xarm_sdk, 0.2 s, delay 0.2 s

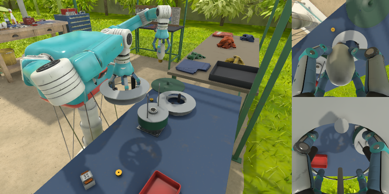R 351 -142 321, 2 0 -100, 84 55 2, 111, tips 0 -63 125, 62 0 125, 0 62 126, -62 0 125. L 401 299 372, 0 0 -100, 4 100 0, 45, tips 0 29 122, 30 0 122, 0 -29 122, -29 0 122. Base. Camera 629 -704 679, -26 80 -54, 95 31 1
right.set_servo_cartesian([351.4, -141.8, 320.9, 179.1, 0.5, 123.2])
right.set_gripper_position(749)
right.move_thumb(0.0, -62.5, 125.1)
right.move_index(62.2, 0.0, 125.1)
right.move_middle(0.0, 62.0, 125.7)
right.move_ring(-62.1, 0.0, 125.2)
left.set_servo_cartesian([401.5, 299.2, 372.5, 180.0, -0.2, 177.6])
left.set_gripper_position(300)
left.move_thumb(0.0, 28.8, 122.0)
left.move_index(29.6, 0.0, 122.5)
left.move_middle(0.0, -29.2, 122.1)
left.move_ring(-28.6, 0.0, 122.1)
base.move(0.0, 0.0, 0.0)

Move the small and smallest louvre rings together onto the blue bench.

right.set_servo_cartesian([321.0, -193.3, 248.7, 179.5, 0.5, 123.1])
right.set_gripper_position(850)
right.move_thumb(0.0, -73.8, 121.8)
right.move_index(71.6, 0.0, 122.0)
right.move_middle(0.0, 71.8, 122.5)
right.move_ring(-71.8, 0.0, 122.2)
left.set_servo_cartesian([401.2, 299.1, 372.7, 179.9, -0.2, 177.6])
left.set_gripper_position(200)
left.move_thumb(0.0, -0.3, 106.0)
left.move_index(-14.5, -1.0, 91.5)
left.move_middle(4.0, 12.7, 92.2)
left.move_ring(10.5, -1.0, 97.1)
